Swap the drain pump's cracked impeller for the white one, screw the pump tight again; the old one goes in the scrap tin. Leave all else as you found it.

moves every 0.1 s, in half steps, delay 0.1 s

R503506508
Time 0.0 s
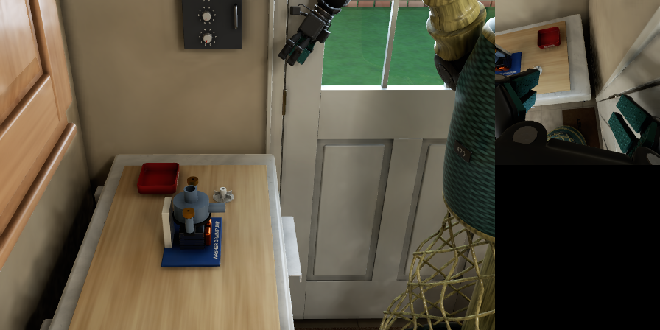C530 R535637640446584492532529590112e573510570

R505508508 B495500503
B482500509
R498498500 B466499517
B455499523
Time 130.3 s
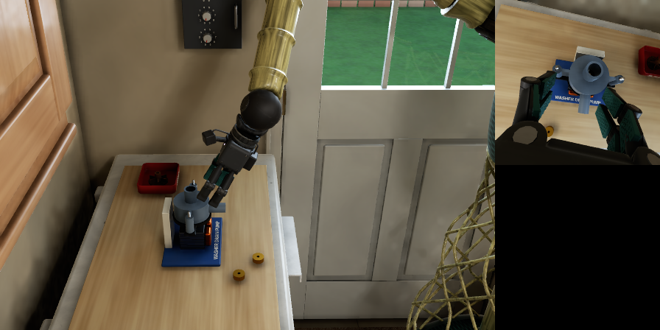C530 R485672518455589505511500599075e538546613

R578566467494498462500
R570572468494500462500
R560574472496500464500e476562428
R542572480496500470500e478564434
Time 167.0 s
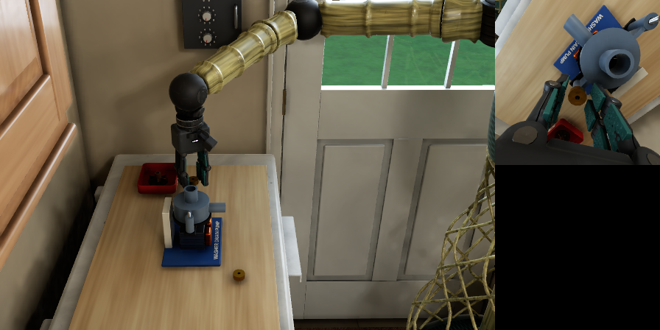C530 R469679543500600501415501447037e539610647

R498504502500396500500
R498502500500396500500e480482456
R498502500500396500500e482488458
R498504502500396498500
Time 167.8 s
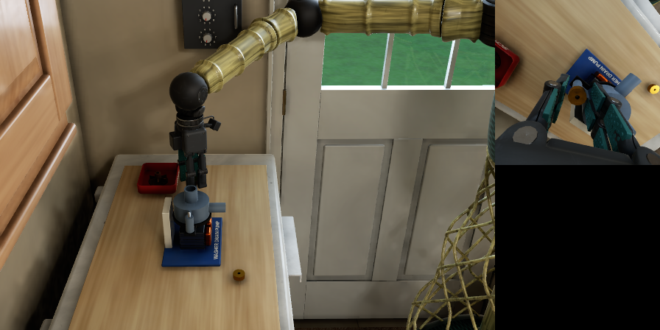C530 R469679543500600500550500413037e539609647

R498504502500396500500
R500506502500396500500e482488458
R498502500500396500500
R498504500500396498500e482484456
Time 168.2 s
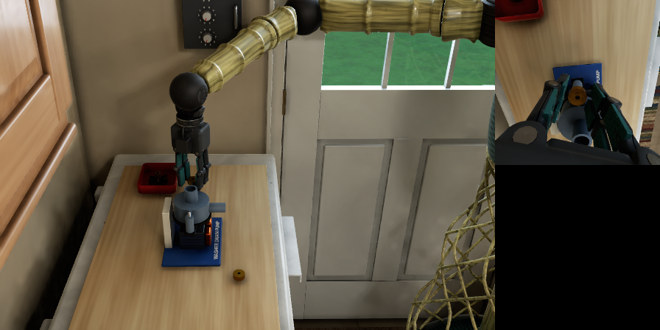C530 R469679543500600500596500473037e538607647

R498504500500396500500e482490456
R498504500500396500500
R498504502500396500500e482482458
R498502502500396500500e482486458
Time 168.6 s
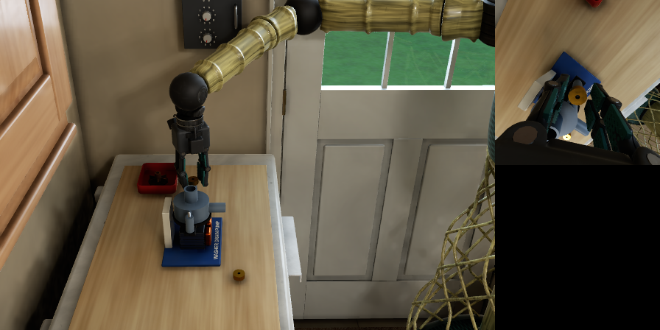C530 R469679543500600500588500548037e538606647

R500504502500404500481e482488458
R498504500500444500500
R498504500500494500500
R498504500500546498500e482494454
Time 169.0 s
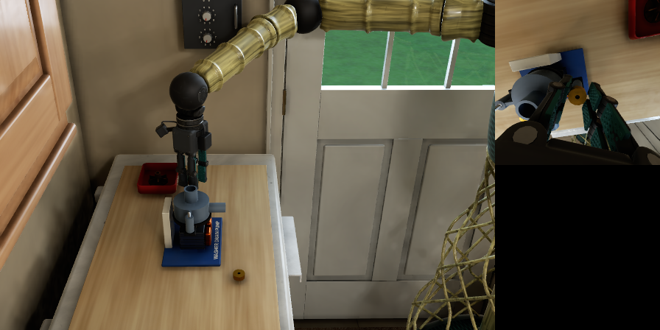C530 R469679543500600500543500590024e538606647

R498504500500584498500
R498504500500600500500e484494458
R498504500500602500500
R498504500500602500500e486494462
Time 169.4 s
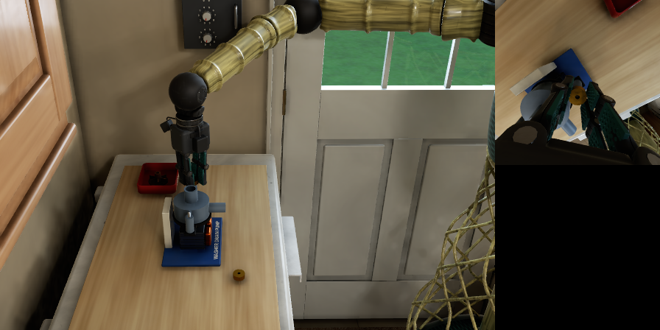C530 R469679543500600500581499558023e538607647

R498504500500602500500
R498506500500600500500e486494462
R498506500500602500500
R498506500500602500500e484498458
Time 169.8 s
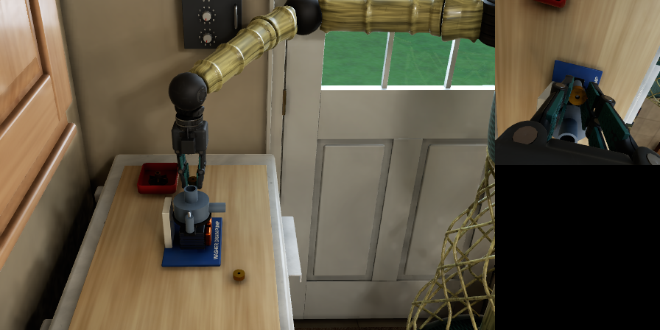C530 R469679543501600500599499487023e538607647

R498506500500602502500
R498506500500602502500e484494460
R498506502500602500500
R498504502500602500500e482496456
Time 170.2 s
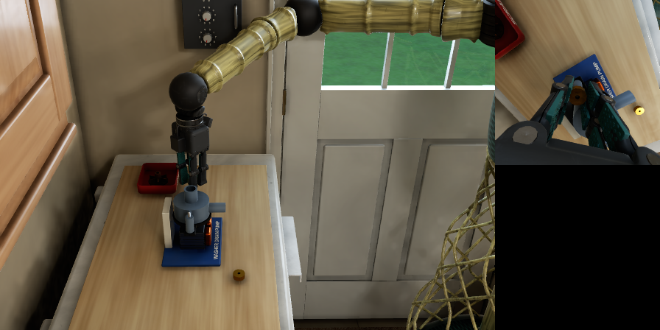C530 R469679543500600500562500422023e538608647

R498504500500602500500
R498504500500602500500e484498458
R498504500500602500500
R498504500500602500500e484496458
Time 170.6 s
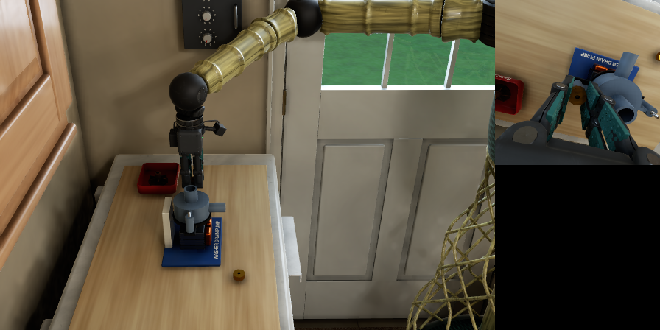C530 R469679543500600500492500400023e538609647

R498504502500600500500
R498504502500602500500e482496456
R498504502500590500500
R498504500500554500500
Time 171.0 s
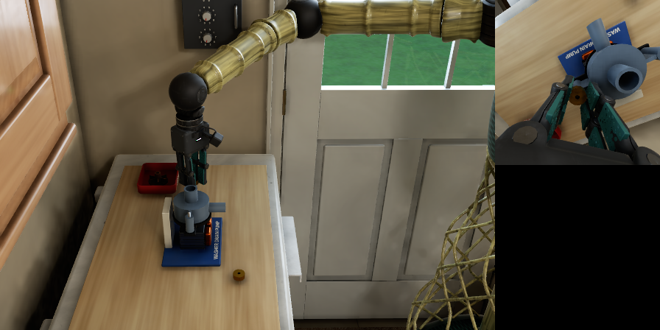C530 R469679543501600500426501432023e539610647

hold
hold
hold
hold
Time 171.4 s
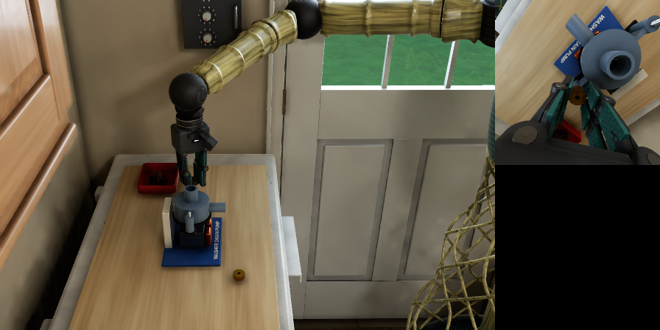C530 R469679543500600500413501451024e539610647

hold
R500506500
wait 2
R500506500500530500500e484500458
R500506500500554500500
R500506500498544500500
hold
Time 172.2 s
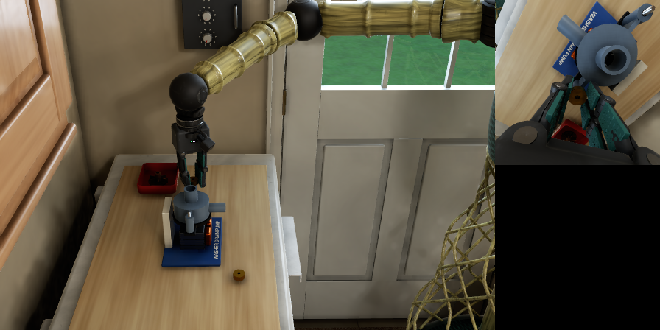C530 R469679543500600501405500467024e539611647

hold
hold
R500504500500504500512
hold
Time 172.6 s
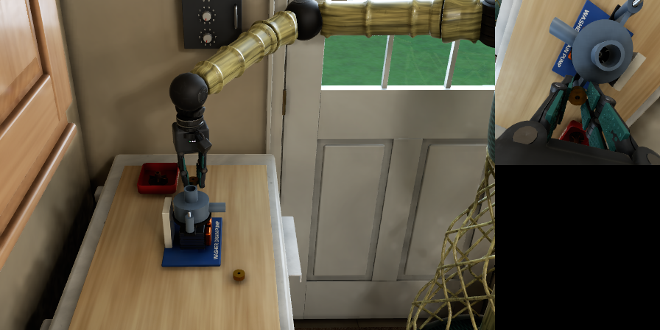C530 R469679543500600500403500474025e539611647

hold
hold
R498504502500480498500
R498506502500438498500e482492456
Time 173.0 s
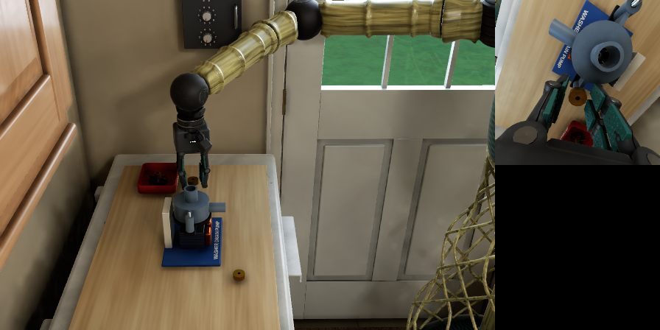C530 R469679542500600500403500474037e539611647

R498504502500408500500
R498504502500400500500e482488458
R498502500500398498500
R500504500500398498500e482484458
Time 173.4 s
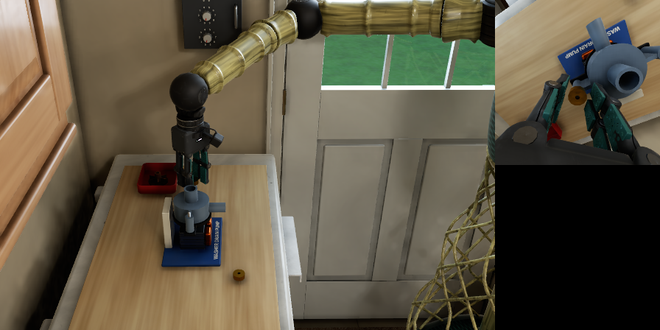C530 R469679543500600500439500420037e539610647

R498504500500398500500e482486458
R498504502500398500500
R498502502500400500538e482486458
R498488502500428498500
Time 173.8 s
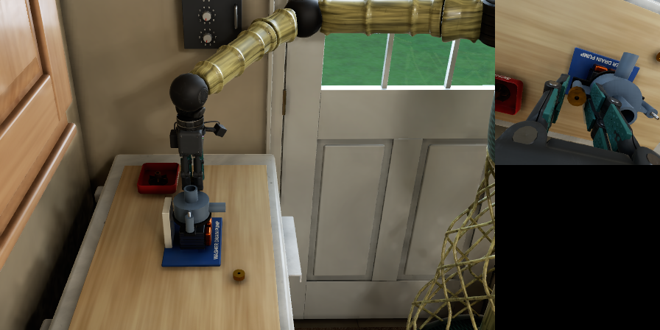C530 R469679543500600500511500401037e538609647

R500474500500468498500
R506454486500486500500
R520444464498484500500e474468442
R534454438498476500500e472478430
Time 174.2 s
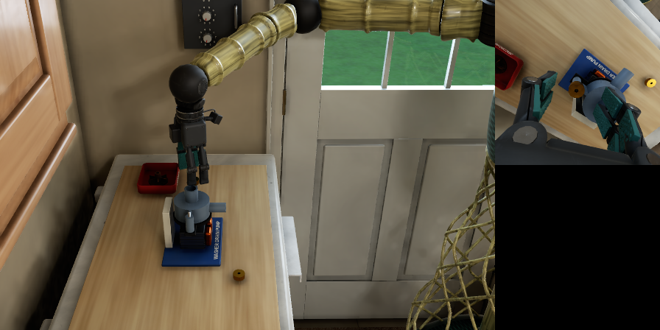C530 R470672541500600500537500407074e538606647

R547478420500468500500e467480410
R551504408500462498500e465486396
R551518408500460498500e467498390
R551532408500460500500e469506384
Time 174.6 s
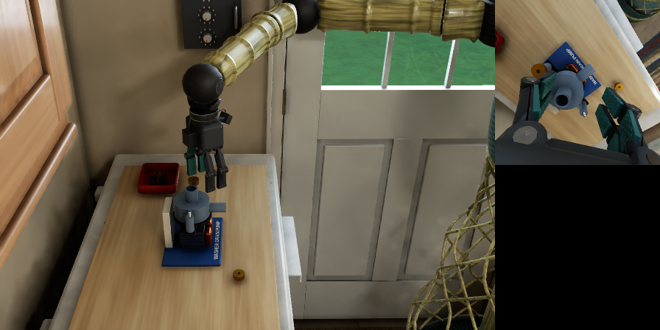C530 R480668523500600500559500419075e535604640

R551542410500462500500e471508378
R549556416500462498500e475518376
R543564422498462498500e479520378
R536576434498460500500e485528386
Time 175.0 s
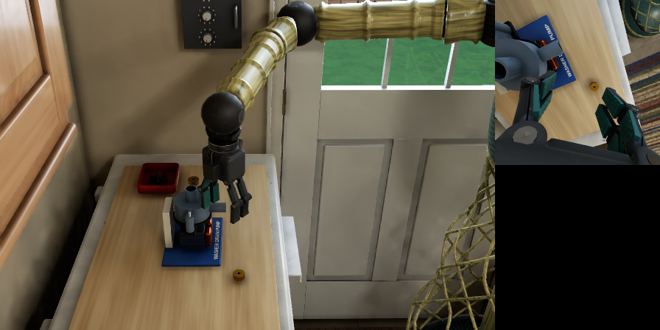C530 R491677504501600501580500439075e532608627

R532582444498460500500e489530390
R524582460498462500500e493532400
R514572474498464500500e495526410
R506560490500472500500e497520424
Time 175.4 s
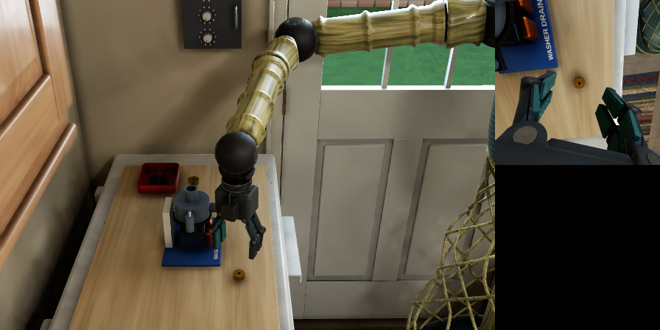C530 R498693493501600500594500465075e531615616

R502542496500482500500
R500524500500490500500
hold
hold
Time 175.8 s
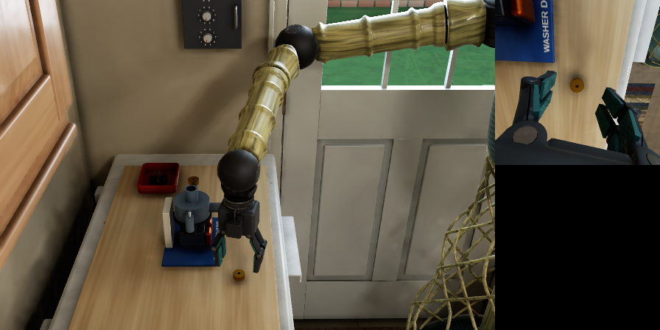C530 R498700492500600501597500477075e532619613

hold
R498504504
hold
R500504506
hold
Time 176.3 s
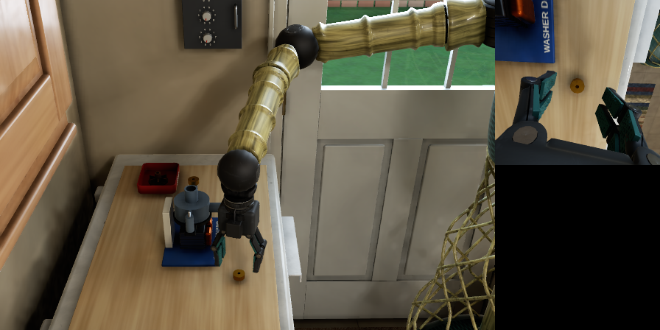C530 R498700492500600500597500477075e532619613

R498504504
hold
hold
R500520500498500500467
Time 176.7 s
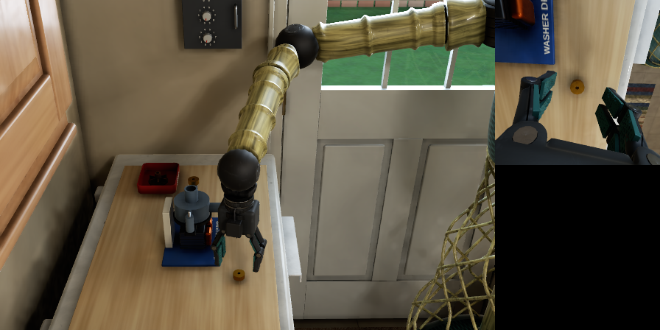C530 R498700493500600500597500477075e532619614

R500538500
R498546500e498520432
R496542500e498520432
R498532500e498514438
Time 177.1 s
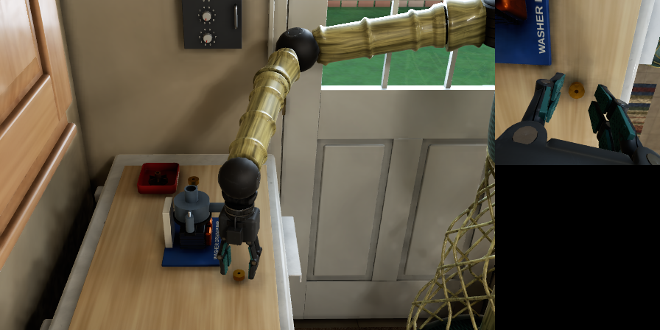C530 R498706492500600500597500477041e532622612

R500522502
R500510502
hold
R500502500500500500476
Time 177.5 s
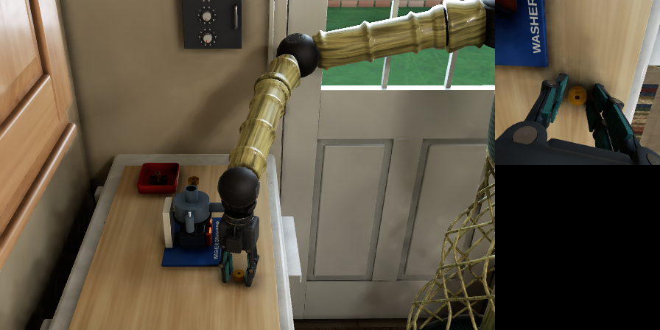C530 R498711492500600500597500477042e533624612

hold
hold
R498504502
hold
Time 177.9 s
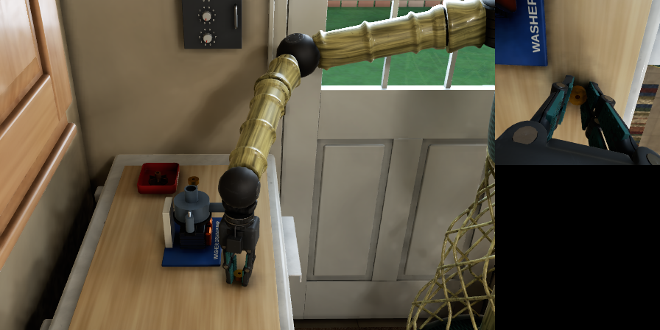C530 R498711492500600500597500477023e533624612

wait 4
R500502500
hold
hold
hold
R498484502
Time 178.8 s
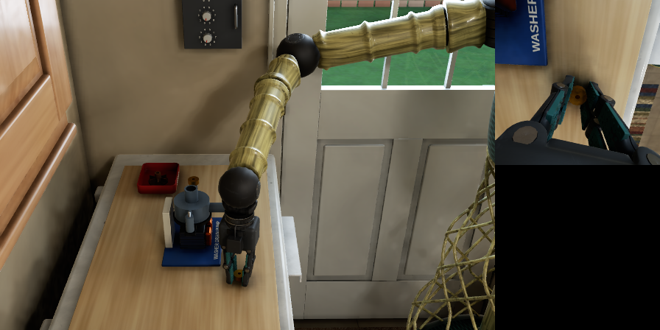C530 R498711492500600500597500477023e533624611

R496464502
R492442506500498500500e488466452
R486430512500496500500e488464456
R468418520500494498500e488454460
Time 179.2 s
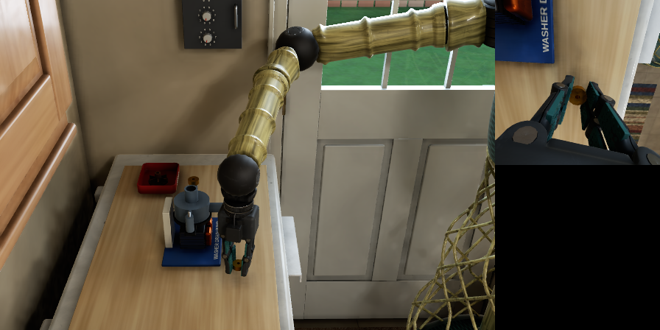C530 R498701492500600500597500478023e532620613

R456414528500492498500e486448458
R444416534500490498500e488448462
R438424540500490500500e488456458
R430434542500490500500
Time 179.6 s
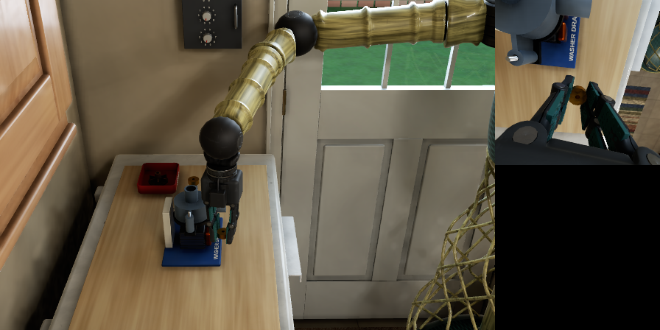C530 R487682498500600500599500484023e531611617

R430446542500492500500
R434462540500494500500
R444482534500494500500e490480446
R462504522e490496440
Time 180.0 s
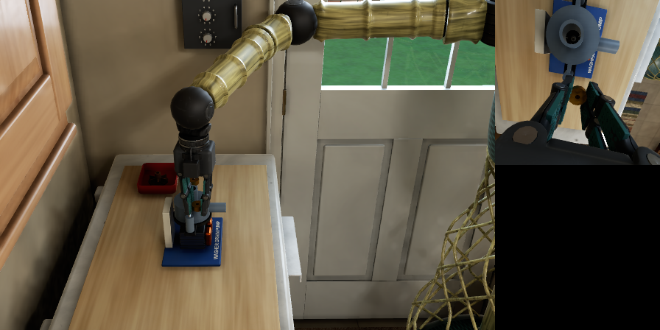C530 R473672506500600500599499489023e530605620

R480518512
R494518504
R498508502
hold
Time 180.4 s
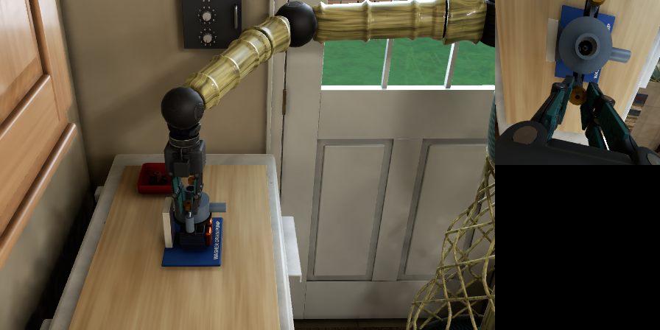C530 R470673508500600500600500490023e530606620

hold
R498510502
R498518502
R500520502
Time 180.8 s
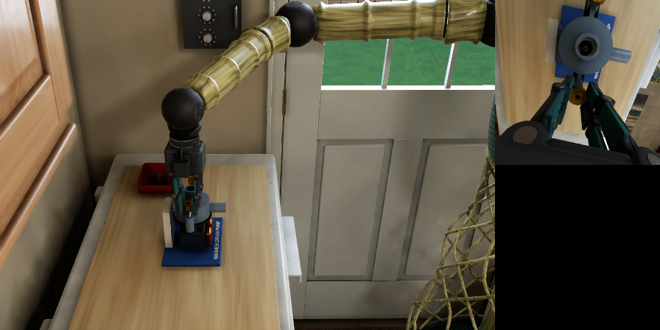C530 R469674509500600500600500490023e530606620

R500520502
R500518502
R498518502
R498512500
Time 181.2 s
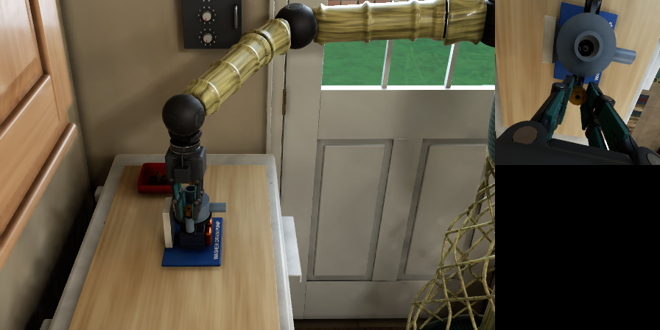C530 R470678509500600500600500490023e531607619

hold
R498508500500500500500
hold
R498508502500506500500e492498446
R498508502500540500500e492500446
R498508500500578500500e492500444
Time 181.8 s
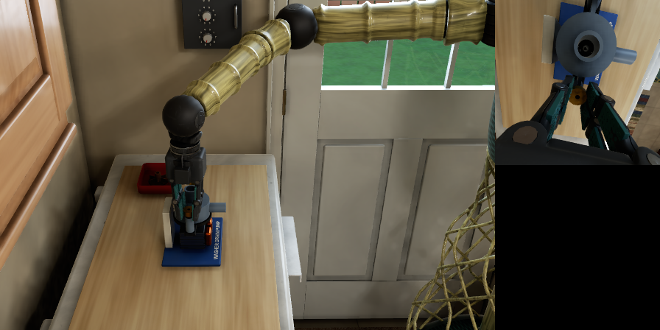C530 R470678509500600500599500489023e531608619

R500508500500596500500e492494446
R500508500500600500500e492492446
R500508500498602500500e492496448
R500508500498600500500e492500446
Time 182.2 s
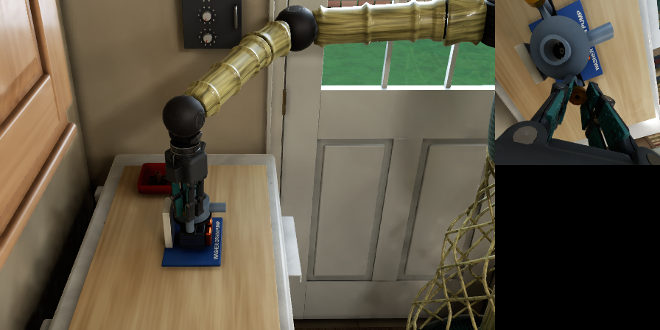C530 R470678509500600500573500432023e531609619

R500508500498600498500e490496442
R500508500498600498500e492498446
R500508500500600500500e492496446
R500508500500602500500e492494446
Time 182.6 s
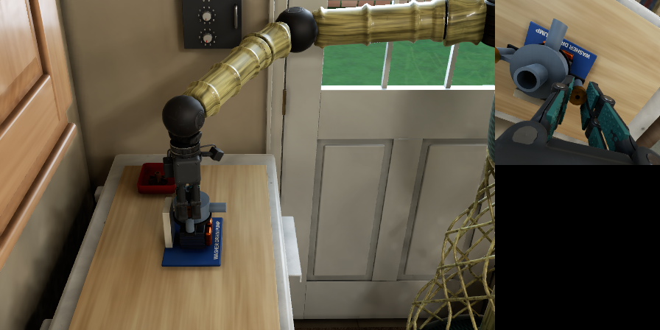C530 R470678509500600500508500400023e531610619

R500508500498602500500e492500446
R500508500498600500500e492500446
R500508500498600500500e492496448
R500508500498594498500e492494448
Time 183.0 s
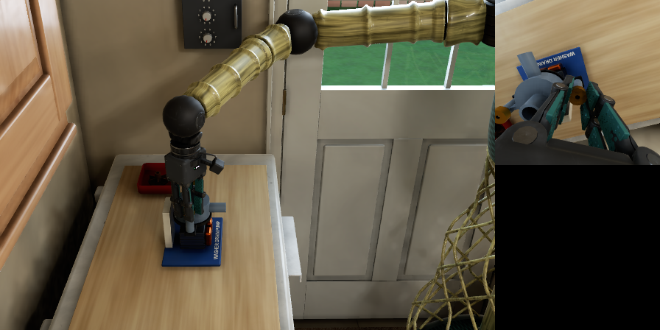C530 R470678509500600500439500421023e531611619

R500508500498560498500e492498446
hold
hold
hold
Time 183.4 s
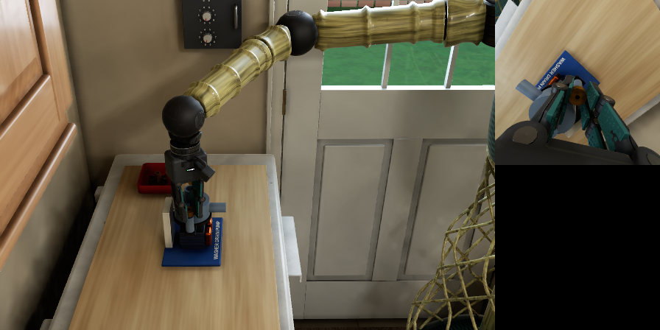C530 R470678509500600500411500455023e531612619

R500508500500488500514
R500508500500470500500
R500506500500440500500e490488446
R498500500500414500500
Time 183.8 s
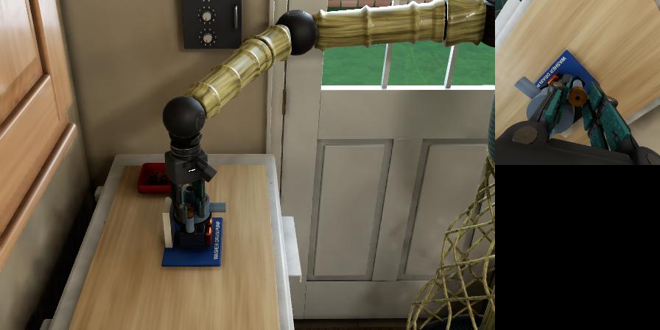C530 R470679509500600500416500446037e531611619

R500502502500400498500e490486444
R500502502500398498500
R498504502500398500500e492490448
R498500502500398500500
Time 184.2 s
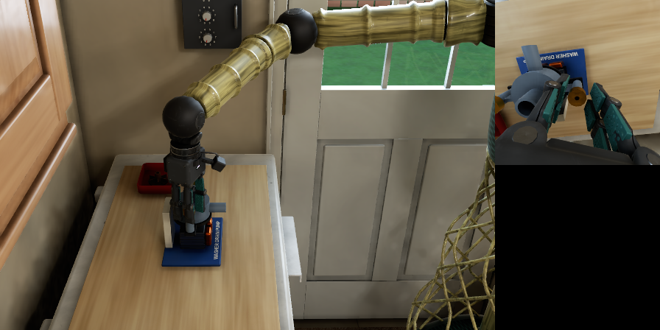C530 R470678509500600500469500405037e531610619

R500502502500398500500e490486446
R498502502500398500500
R498502500500398498500e492488446
R498502500500398500500
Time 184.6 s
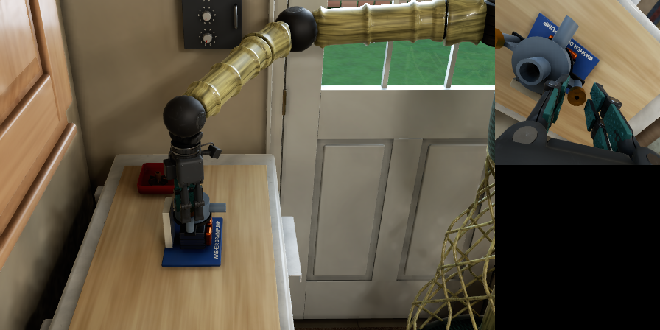C530 R470678509500600500543500410037e531609619

R500506502500398500500e490486446
R498502502500398500500e490488444
R498502502500398498500
R498504502500398500500e490488444
